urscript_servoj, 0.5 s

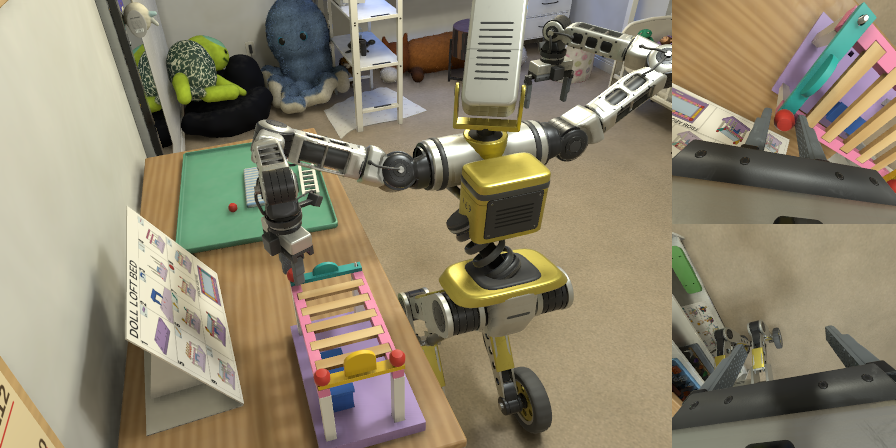R joints -5 115 28 116 -58 98 -145, 320 -338 221, 0 0 -100, 0 -100 0, 110. L joints 144 64 24 101 67 99 113, -176 514 204, 0 0 -100, -93 -38 0, 34. Torso joints 235. Base. Camera -983 565 913, 79 -14 -60, -24 -97 -8
servoj([-0.0786, 2.0075, 0.4819, 2.0210, -1.0054, 1.7019, -2.5267]) # right
rq_move(0) # right
servoj([2.5170, 1.1219, 0.4223, 1.7597, 1.1651, 1.7347, 1.9639]) # left
rq_move(175) # left
set_torso([0.235])
set_base([0.000, 0.000, 0.0000])

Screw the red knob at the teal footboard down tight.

servoj([2.6620, 0.9685, 0.4437, 1.7579, 1.0325, 1.5805, 0.8861]) # left
rq_move(255) # left
